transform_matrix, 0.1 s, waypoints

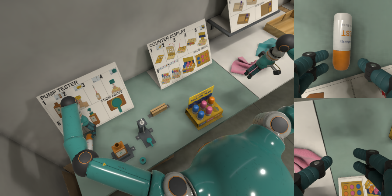R 341 -438 193, 23 2 -97, 3 100 3, 32, tips 0 -25 145, 12 24 147, -12 24 146. L 564 457 50, -22 7 -97, 33 94 0, 45, tips 0 32 145, 12 -30 147, -12 -30 146. Base. Camera 30 317 945, 52 -23 -82, -50 -86 -7
right matrix: -0.972 0.029 0.231 0.341 0.035 0.999 0.020 -0.438 -0.230 0.027 -0.973 0.193; gripper: 0.032; thumb: 0.000 -0.025 0.145; index: 0.012 0.024 0.147; middle: -0.012 0.024 0.146
left matrix: -0.918 0.329 -0.223 0.564 0.321 0.944 0.074 0.457 0.235 -0.004 -0.972 0.050; gripper: 0.045; thumb: 0.000 0.032 0.145; index: 0.012 -0.030 0.147; middle: -0.012 -0.030 0.146
base: 0.000 0.000 0.000

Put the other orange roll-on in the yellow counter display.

right matrix: -0.974 0.032 0.222 0.341 0.037 0.999 0.019 -0.439 -0.221 0.027 -0.975 0.193; gripper: 0.031
left matrix: -0.912 0.344 -0.221 0.560 0.336 0.939 0.075 0.459 0.234 -0.005 -0.972 0.031; index: 0.012 -0.031 0.147; middle: -0.012 -0.031 0.146
